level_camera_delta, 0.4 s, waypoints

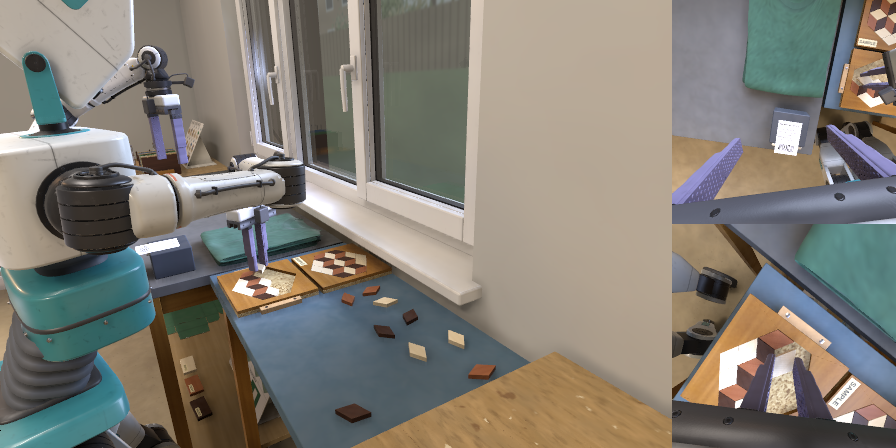R -234 458 1044, 0 100 0, 57 0 83, 28. L -473 189 1204, 0 100 0, 69 0 -72, 128. Base. Camera 505, -2 33 94, 100 6 0

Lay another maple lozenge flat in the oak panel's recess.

R498501502500498500472 L500500500500500500500 B500500500
